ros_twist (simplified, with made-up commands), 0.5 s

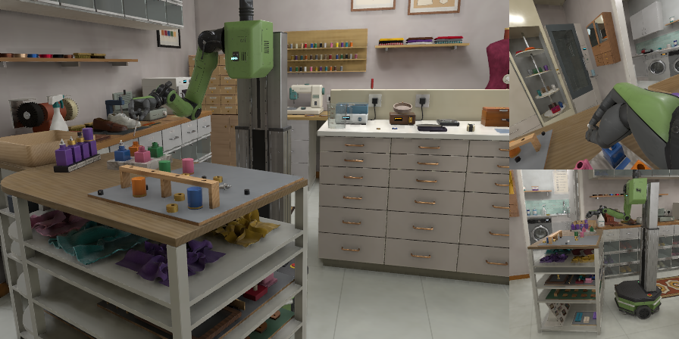R 537 -238 1072, 70 43 -57, 65 -72 24, 0, tips 15 35 124, 16 57 125, 7 44 66, -10 38 62. Base. Camera 1855 872 1260, -88 -41 -24, -42 91 -2

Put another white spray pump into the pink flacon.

twist: {linear: {x: 0.059, y: 0.060, z: -0.021}, angular: {x: 0.52, y: -0.01, z: -0.14}}
gripper: {position: 0.000}
thumb: {thumb_x: 0.000, thumb_y: 0.000, thumb_z: 0.000}
index: {index_x: 0.000, index_y: 0.000, index_z: 0.000}
middle: {middle_x: 0.000, middle_y: 0.000, middle_z: 0.000}
ring: {ring_x: 0.000, ring_y: 0.000, ring_z: 0.000}
cmd_vel: {linear: {x: 0.000, y: 0.000}, angular: {z: 0.000}}
